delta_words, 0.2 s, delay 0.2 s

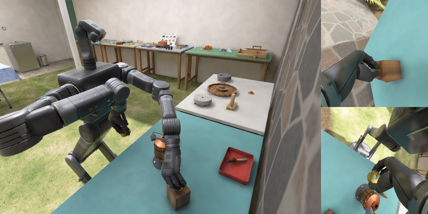R -172 456 594, 36 93 -9, -69 33 65, 38, tips 15 21 124, 21 72 125, 4 74 125, -12 68 122, -27 71 109. L 51 585 427, 41 89 -21, 47 0 88, 7, tips 16 -36 124, 21 -56 126, 4 -58 126, -12 -50 122, -28 -52 109. Base. Camera 688, -1 49 87, 100 2 0

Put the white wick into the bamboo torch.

R right 0 close 15t503527493i499483495m501490496r500500500l500500500 L up 9 away 1 close 7t500493498i499504499m500504498r500500500l500500500 B500500500
